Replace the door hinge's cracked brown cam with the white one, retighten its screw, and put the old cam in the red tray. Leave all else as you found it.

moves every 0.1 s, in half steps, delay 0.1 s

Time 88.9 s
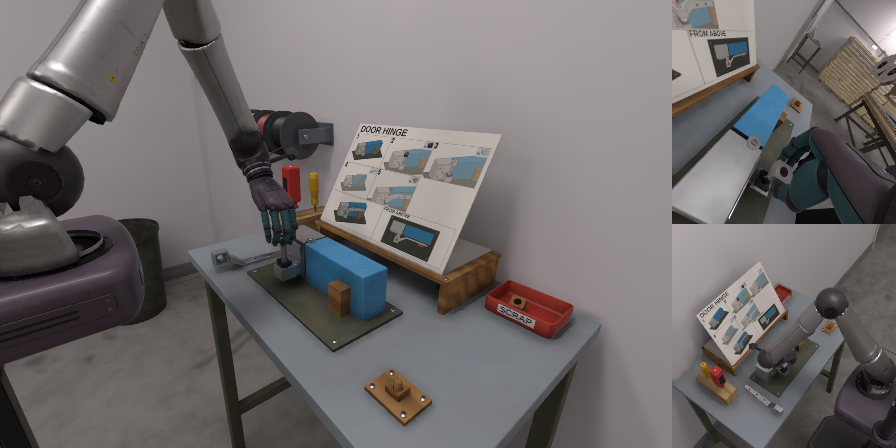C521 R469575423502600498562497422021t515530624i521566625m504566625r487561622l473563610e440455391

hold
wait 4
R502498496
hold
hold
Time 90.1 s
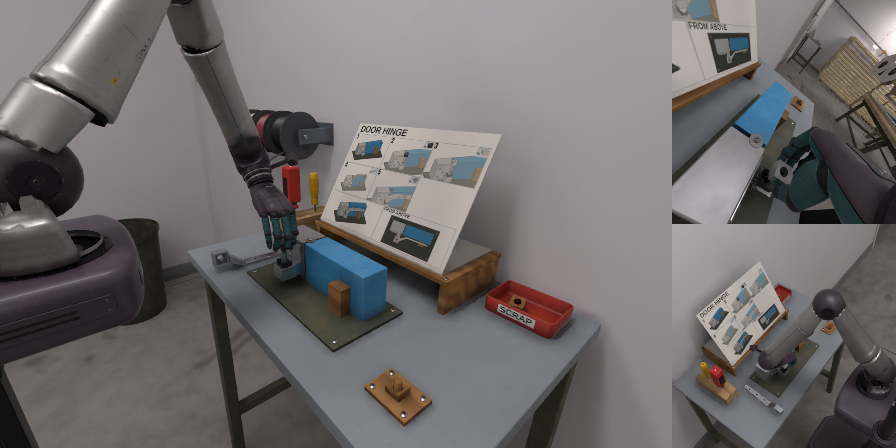C521 R469579423502600498562497422021t515530624i521566625m504566625r487561622l473563610e440456392

R500536496
R500528496
hold
hold
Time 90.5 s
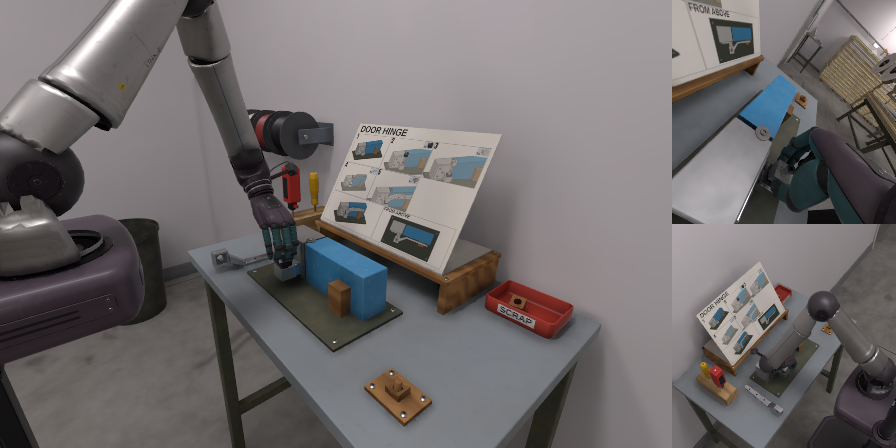C521 R469585423503600499562497422021t515530624i521566625m504566625r487561622l473563610e443460396

hold
R500502498t500508498i500494498m501497499
Rt500503500i500498500m500499500
Rt500499500i500501500m500501500r500501500l500501500
Rt500497500i500504500m499503500r500504500l500504500
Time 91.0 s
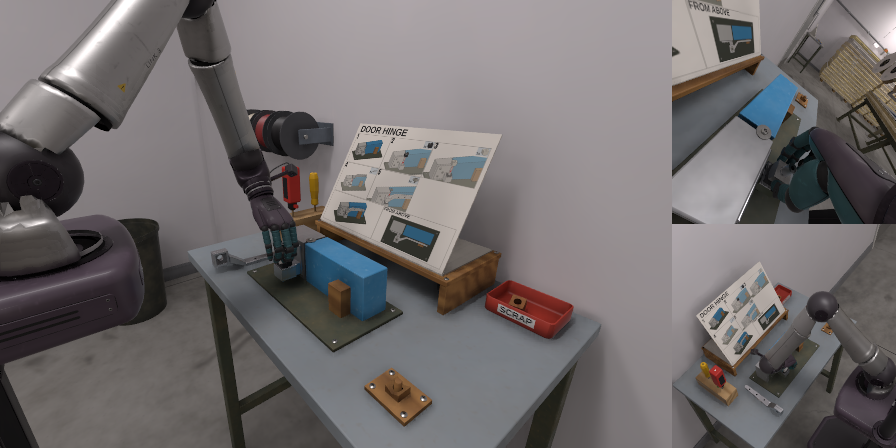C521 R469585423503600499562497422022t515529624i521566625m504566625r487561622l473563610e443460396

Rt500495500i500505500m500505500r500506500l500506500
Rt500490500i500508500m500508500r500509500l501511500
Rt500492500r500510500l500510500
Rt500495500r500508500l499508499
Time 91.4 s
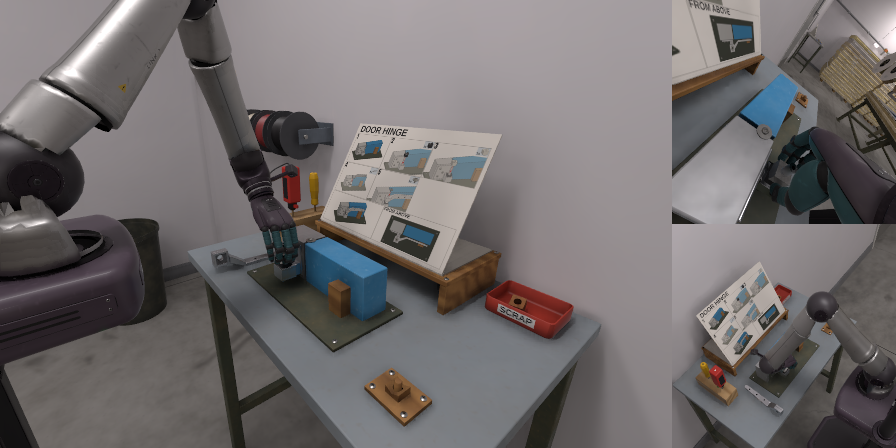C521 R469586423503600499562497422034t515523624i521572625m504572625r487567622l473570610e443460396

hold
hold
hold
hold
R500476496
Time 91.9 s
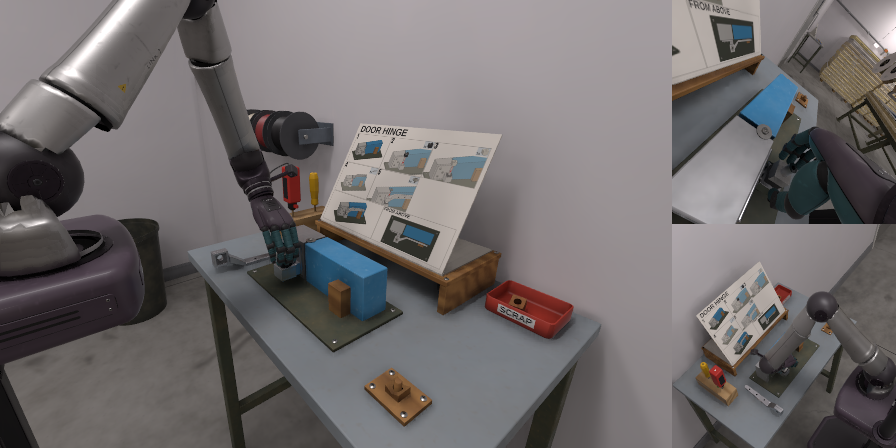C521 R469586423503600499562497422042t515518624i521575625m504576625r487575622l472578609e443460396

R500452496
R496424500
R489412507t500498500i500502500m500502500r500502500l500502500
R470426527
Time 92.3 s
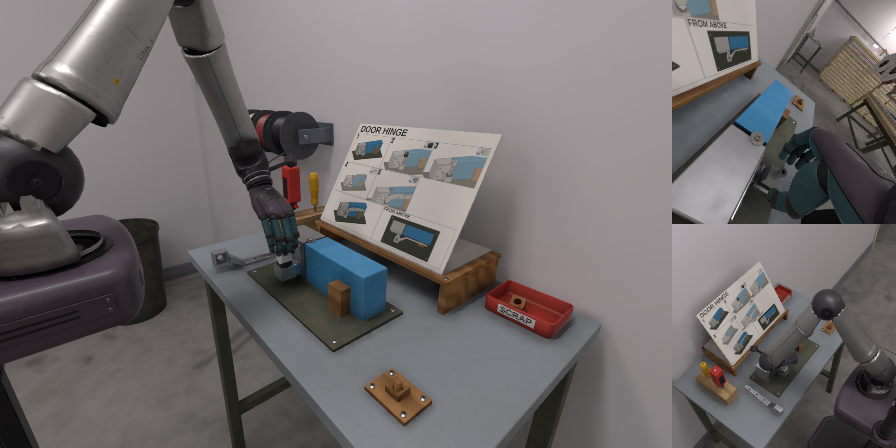C521 R469578423503600499562497422042t515518624i521575625m504576625r487575622l472578609e441457393

R450448547e478488498
R428474569500500502500e484508526
R415488582e484520542
R405496587502500504500e481528552
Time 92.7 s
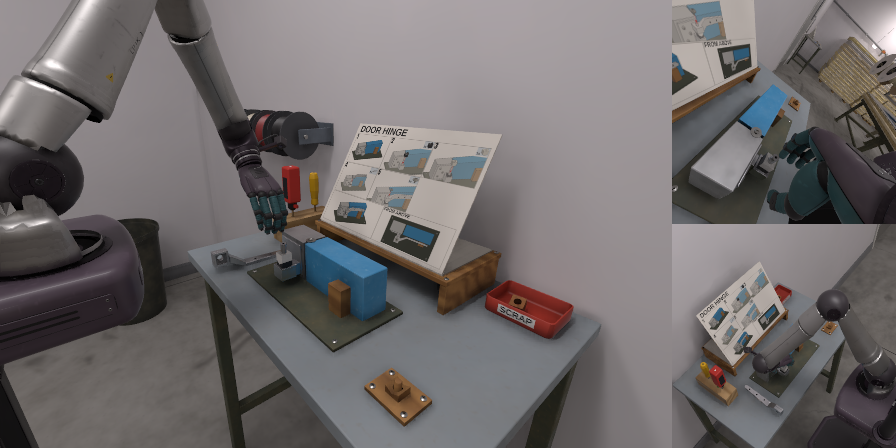C521 R460569431502600499562498422046t515516624i521577625m504578625r487577622l472580609e436453391

R403500587e479534558
R413522580
R426548569502500502500
R450580547
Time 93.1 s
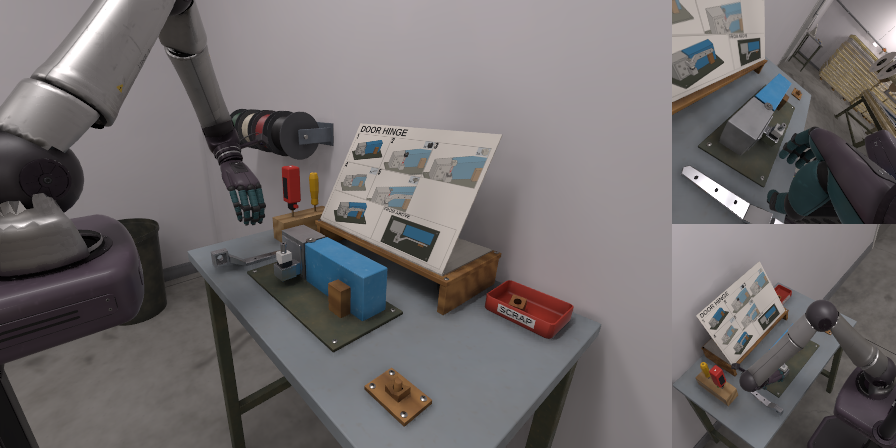C521 R445571446501600500562499422046t515516624i521577625m504578625r487577622l472580609e433459400

R472596525
R491592507
R498574498
R500544496
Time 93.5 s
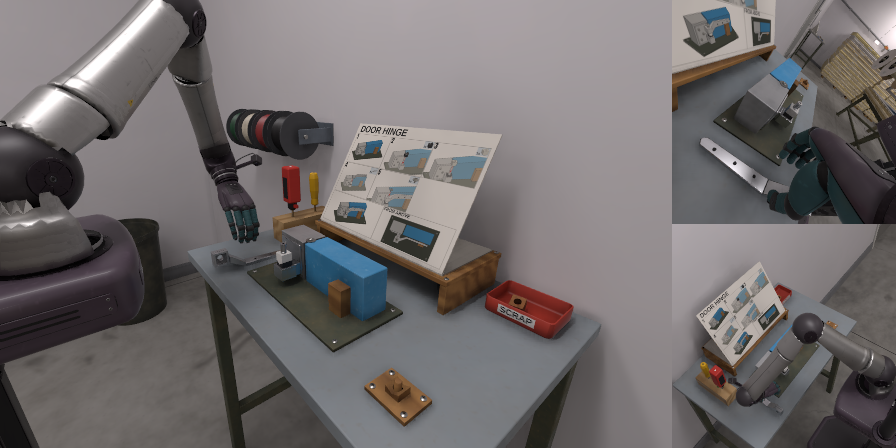C521 R440586451501600500562499422046t515516624i521577625m504578625r487577622l472580609e432469411

R500520496e509516509
Re508508503
hold
hold
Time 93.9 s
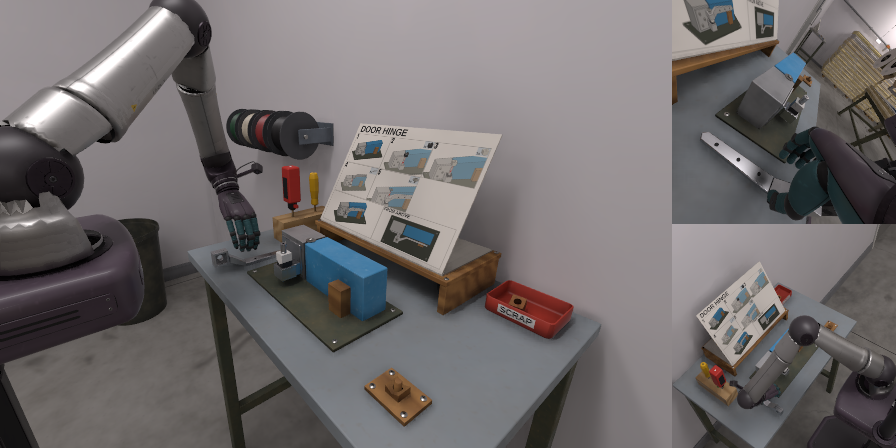C521 R440590451501600500562500422046t515516624i521577625m504578625r487577622l472580609e432472414

hold
R500518500498502500500
R498536502498504500500
R498554502
R498556500
